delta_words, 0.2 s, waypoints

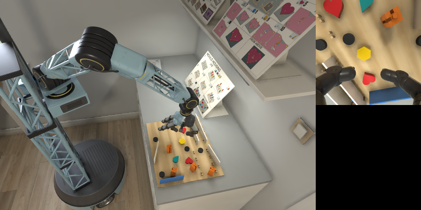R 149 886 644, -1 100 1, -93 -1 36, 45, tips 0 -36 158, 30 125 157, 0 33 160, -30 125 157. Camera 966, 1 71 70, 100 -1 0

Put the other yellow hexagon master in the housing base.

R right 6 near 17 ccw 1 open 1t500500500i500500500m500500500r500500500
